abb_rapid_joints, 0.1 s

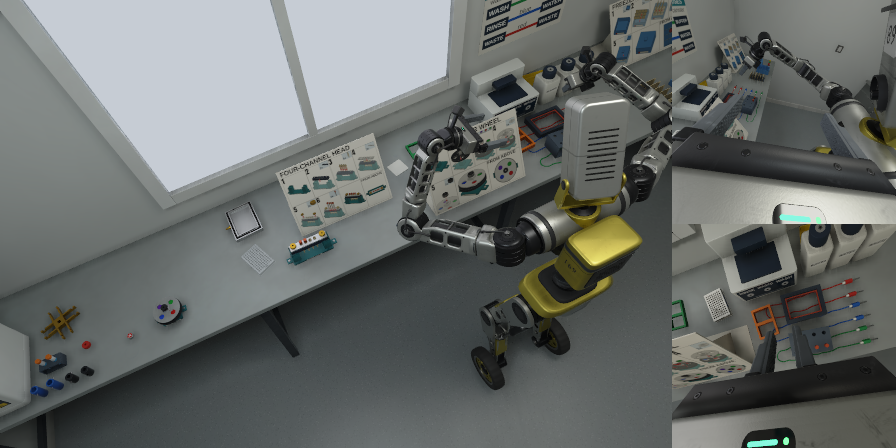R joints 78 67 -55 94 -108 87 28, 533 -409 329, 50 -5 -86, -11 -99 0, 23. L joints 71 38 -15 108 -56 82 -11, 345 98 559, -5 -97 -25, -100 5 3, 110. Torso joints 456. Base. Camera -416 792 1629, 54 -11 -83, -41 -90 -15
T_ROB_R: MoveAbsJ [78.2,67.1,-55.4,94.0,-108.3,87.4,28.1], vmax, fine, tool0;
T_ROB_R: g_MoveTo 23.3;
T_ROB_L: MoveAbsJ [71.5,37.9,-15.2,108.5,-56.0,81.7,-11.1], vmax, fine, tool0;
T_ROB_L: g_MoveTo 110.0;
Set_torso [456.0];
Set_base [0.0,0.0,0.0];

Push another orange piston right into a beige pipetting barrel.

T_ROB_R: MoveAbsJ [74.8,69.6,-56.1,96.8,-109.7,84.7,32.2], vmax, fine, tool0;
T_ROB_L: MoveAbsJ [71.6,37.9,-15.3,108.5,-56.1,81.6,-11.1], vmax, fine, tool0;
